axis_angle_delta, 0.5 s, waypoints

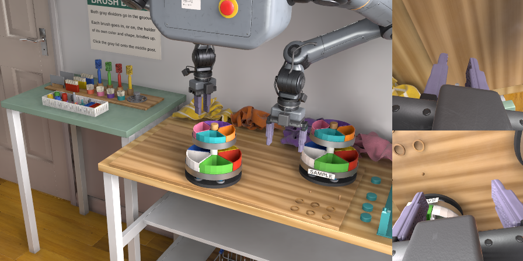R 250 -114 169, 0 0 -100, 0 100 0, 94. L 439 277 143, -1 0 -100, -90 44 1, 29. Base. Camera -1101 -511 830, 81 43 -41, 47 -88 1

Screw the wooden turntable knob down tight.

right position: 0.9 -6.3 -2.2; rotation: 0.00 0.00 -1.00 19.1
left position: 0.0 0.0 0.0
base: 0.0 0.0 0.0
